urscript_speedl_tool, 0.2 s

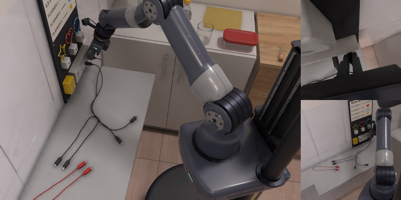R -218 905 1020, -41 91 8, 18 0 98, 12. Base. Camera 990, 3 76 65, 100 -4 0

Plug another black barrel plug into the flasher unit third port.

speedl(in_tool([-0.002, 0.001, -0.001, 0.00, 0.00, 0.00]), a=5)
rq_move(200)
set_base([0.000, 0.000, 0.00])
